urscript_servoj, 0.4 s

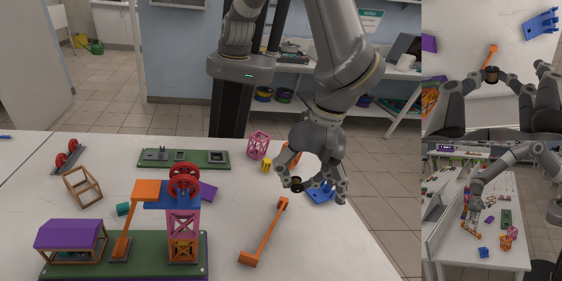R joints -26 42 3 88 -18 56 -83, 610 295 149, 3 1 -100, -15 99 1, 19, tips 0 -22 175, 30 95 176, 0 20 178, -30 95 176. Torso joints 785. Camera 1020 162 521, -79 -19 -59, -29 95 8
servoj([-0.4522, 0.7384, 0.0594, 1.5373, -0.3188, 0.9756, -1.4466])
rq_move(224)
set_thumb([0.000, -0.022, 0.175])
set_index([0.030, 0.095, 0.176])
set_middle([0.000, 0.020, 0.178])
set_ring([-0.030, 0.095, 0.176])
set_torso([0.785])

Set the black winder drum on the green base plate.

servoj([-0.2701, 0.5592, 0.0858, 1.8188, -0.2893, 0.8277, -1.5919])
rq_move(249)
set_thumb([0.000, -0.015, 0.174])
set_index([0.030, 0.094, 0.176])
set_middle([0.000, 0.008, 0.174])
set_ring([-0.030, 0.094, 0.176])
